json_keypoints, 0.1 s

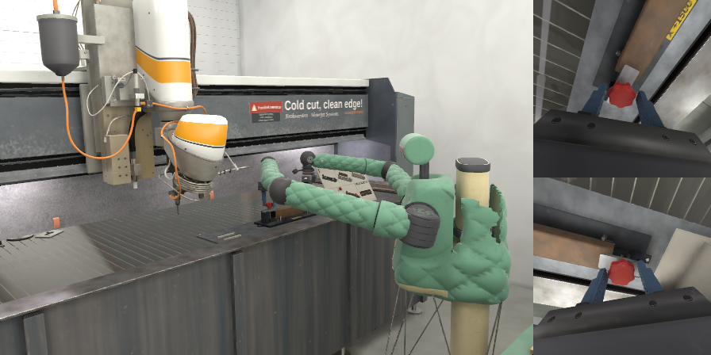R 669 -525 105, 0 0 -100, -3 -100 0, 52. L 815 -258 105, 0 0 -100, -96 27 0, 52. Base. Camera 90 1971 613, 31 -94 -15, -95 -31 -3
{"right": {"points": [669.2, -524.9, 225.4, 670.2, -488.6, 105.5, 668.3, -560.8, 105.4]}, "left": {"points": [814.9, -258.2, 225.2, 780.3, -248.0, 105.2, 849.9, -267.8, 105.2]}, "base": [0.0, 0.0, 0.000]}

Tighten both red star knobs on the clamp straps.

{"right": {"points": [668.7, -524.6, 225.4, 672.4, -508.6, 105.5, 665.1, -540.0, 105.4]}, "left": {"points": [815.5, -257.6, 224.5, 801.3, -249.6, 104.5, 829.9, -264.7, 104.5]}}
